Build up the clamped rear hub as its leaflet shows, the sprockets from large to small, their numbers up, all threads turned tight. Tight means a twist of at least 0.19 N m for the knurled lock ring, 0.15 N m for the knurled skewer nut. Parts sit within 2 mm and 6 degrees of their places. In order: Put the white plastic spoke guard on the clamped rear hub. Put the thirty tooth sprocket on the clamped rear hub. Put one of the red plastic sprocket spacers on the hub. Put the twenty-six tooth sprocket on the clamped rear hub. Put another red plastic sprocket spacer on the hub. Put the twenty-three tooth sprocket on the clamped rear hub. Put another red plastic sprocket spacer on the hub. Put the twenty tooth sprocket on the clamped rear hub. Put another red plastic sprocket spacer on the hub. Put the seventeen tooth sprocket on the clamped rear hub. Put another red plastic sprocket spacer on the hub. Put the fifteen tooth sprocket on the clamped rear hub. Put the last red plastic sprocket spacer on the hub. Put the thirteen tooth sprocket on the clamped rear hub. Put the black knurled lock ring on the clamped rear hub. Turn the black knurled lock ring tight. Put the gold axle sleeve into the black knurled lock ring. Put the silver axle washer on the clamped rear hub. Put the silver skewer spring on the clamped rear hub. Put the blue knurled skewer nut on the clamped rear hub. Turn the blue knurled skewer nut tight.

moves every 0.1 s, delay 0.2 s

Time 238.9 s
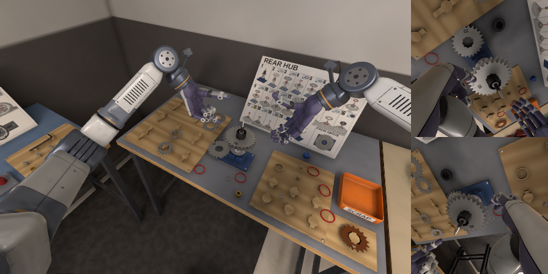C545 R548591362403523511524597509096t515464607i521630606m504630608r488631604l470624584e619562277 L513591371591522464516403480073t515512623i515394623m506456577r490460571l479461563e423587324 E513545

Lr500500498
Lr500500498
Lr500500498
Lr500500498
Lr500500498
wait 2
R504498495507491494500 L496509498509508502500t501491502i500504502
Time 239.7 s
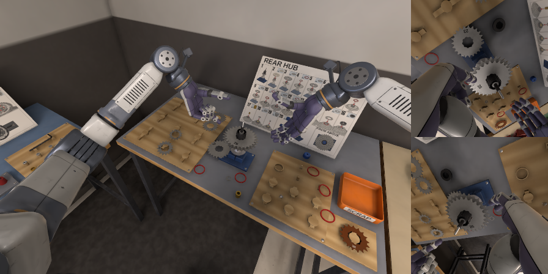C545 R548591362403523511524597509096t515464607i521630606m504630608r488631604l470624584e619562277 L513591371591522464516403480072t515512623i515394624m506456575r490460567l479461560e423587324 E513545

R507495489513483487500 L492518494517517503500t501484501i500511502
R510493485516478483500 L490523492522522504500t500483498i500512501e489501496
R509493484516478482500 L490522491523522504500t500488493i500513495
R509494485516478482500 L491521491522522504500t500488486i500511491
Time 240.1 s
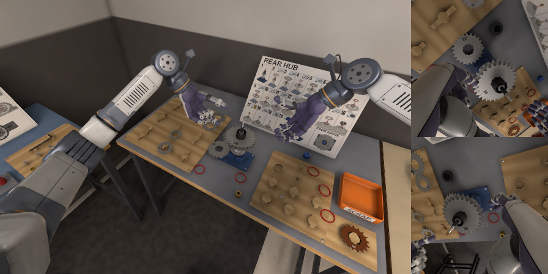C545 R550590359406533500532592524096t515464607i521630606m504630608r488631604l470624584e619560276 L511596369584530455514408464056t516501624i515403626m506456575r490460566l479461560e422588324 E513545

R508494485516478483500 L491522491522522504500t501490486i501513483
R508494485516477483500 L491523491522522504500t500495491i501510487
R508494484516477482500 L491523491523522504500t500497495i500503493
R508494483516478482500 L491522490523522504500t499498498i500501498
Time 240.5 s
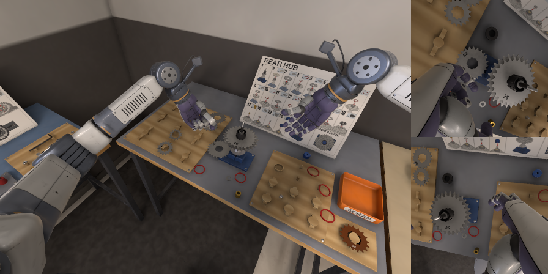C545 R554589352420557482540573555096t515464607i521630606m504630608r488631604l470624584e621555274 L506606365566550444502425434032t516485610i516421612m506456575r490460566l479461560e417589322 E513545

R507494483516478483500e509487487 L491523489523522504500t500498498
R508494483516478483500e510489485 L491522489522521504500t500499499
R507494483516477483500e509493486 L491523489522521504500
R507495482516477483500e509495485 L491522489522522504500
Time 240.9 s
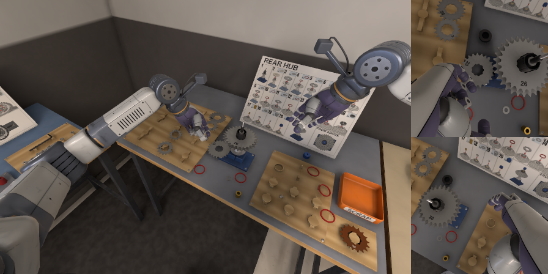C545 R558587345444579476534549580096t515464607i521630606m504630608r488631604l470624584e624551270 L502616362546571447482448416028t516483607i516423608m506456575r490460566l479461560e412591318 E513545

R507495481516478483500e511494481 L490523488522522504500
R507496481516478483500 L491523488522522504500
R507495481516478483500 L491523488523521504500
R508496481515478483500 L490523488523521504500
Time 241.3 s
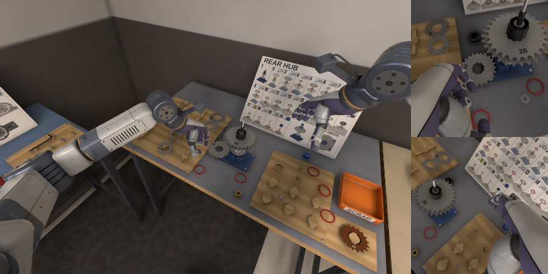C545 R562586338472595483515522596096t515464607i521630606m504630608r488631604l470624584e628548263 L497626358527588460458474413028t516483606i516423608m506456575r490460566l479461560e405593313 E513545

R507496482514480484500 L491522488520520503500
R504498488509487490500 L494515492513514502500
R502499496504495496500
hold
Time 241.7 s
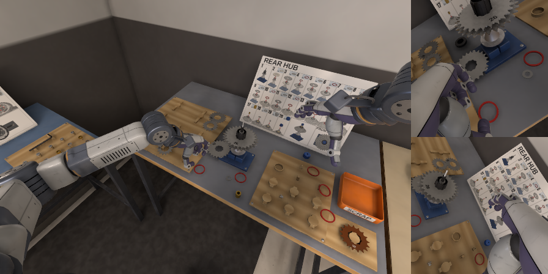C545 R566584331499600499488501599096t515464607i521630606m504630608r488631604l470624584e632548254 L493635354514597482435496424028t516483606i516423608m506456575r490460566l479461560e397595307 E513545

hold
L500500500
R499500499 L501508501
L503522504500499500500e506505500
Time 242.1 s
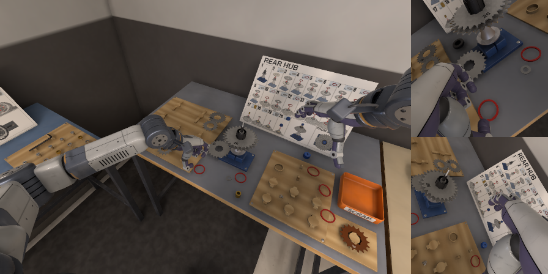C545 R566584331500600500486500599096t515464607i521630606m504630608r488631604l470624584e633548252 L493636354514598484433497426028t516483606i516423608m506456575r490460566l479461560e396595305 E513545

L505531506
L505529506
L503522504
L501515502
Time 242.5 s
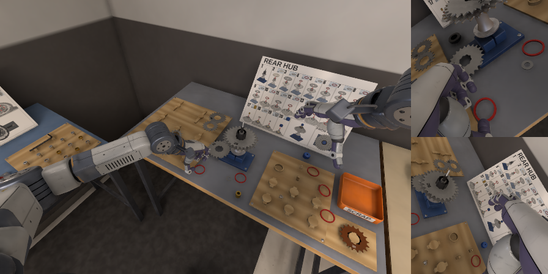C545 R566584331500600500486500599096t515464607i521630606m504630608r488631604l470624584e633548253 L494643355514598484433497425028t516483606i516423608m506456575r490460566l479461560e398597305 E513545

L500510500
L500507500
L500505500
L500502500
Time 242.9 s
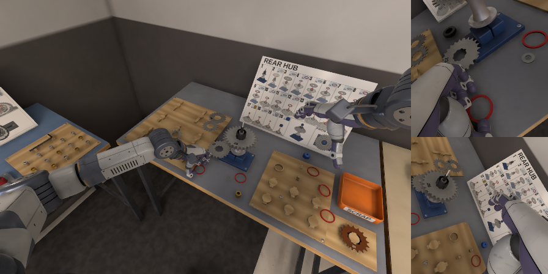C545 R566584331500600500486500599096t515464607i521630606m504630608r488631604l470624584e633548253 L494650356514598484433497425028t516483606i516423608m506456575r490460566l479461560e399600304 E513545

hold
hold
Lt501495500i500505501
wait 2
Lt500502500i500501500
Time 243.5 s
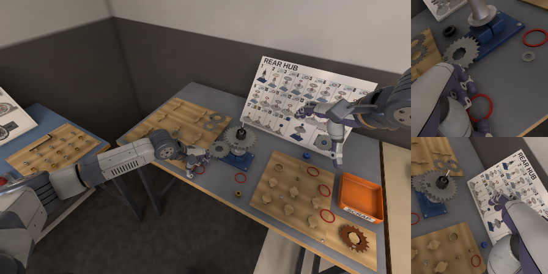C545 R566584331500600500486500599096t515464607i521630606m504630608r488631604l470624584e633548253 L494651356514598484434497425026t516482606i516424607m506456575r490460566l479461560e400600304 E513545

Lt500499499i501503499m500500499r500500499l500500499
Lt500496499i501506498m500500497r500500497l501500497
Lt500494499i501507498
L500501500m500500497r500500497l501499497
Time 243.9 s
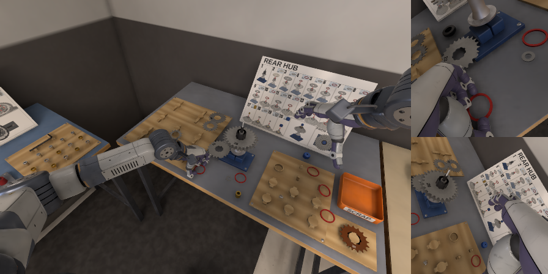C545 R566584331500600500486500599096t515464607i521630606m504630608r488631604l470624584e633548253 L494651356514598484434497425023t517480606i517428607m506456574r490460566l478461559e400600304 E513545

Lt500492498i501508498m500500497r500500497l501500497
Lm500500497r500500497l500500498
Lm500500497r500500497l500500498
hold
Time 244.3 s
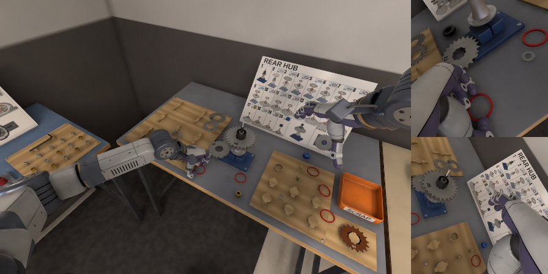C545 R566584331500600500486500599096t515464607i521630606m504630608r488631604l470624584e633548253 L494651356514598484434497425023t517480607i517428607m507456570r490460562l479460555e400600304 E513545

Lm500500497r500499497l500499498
hold
Lm500500497r500499498l500499498
hold
Lm500499498r500499499
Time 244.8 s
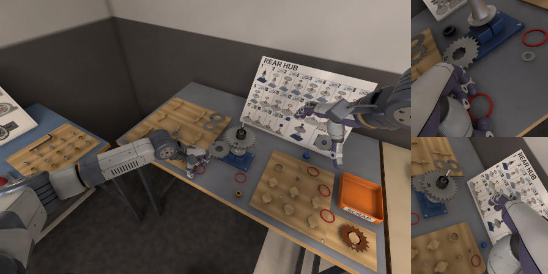C545 R566584331500600500486500599096t515464607i521630606m504630608r488631604l470624584e633548253 L494651356514598484434497425023t517480607i517428607m507456565r490459558l478459552e400600304 E513545

L500501500
L500499500
L500495500m500499499r499499499l500499499
L500485501t500494498i501506499
L501475501t500496498i500504499r499499499
L504467501t500497499m500501501r500499501l501500501
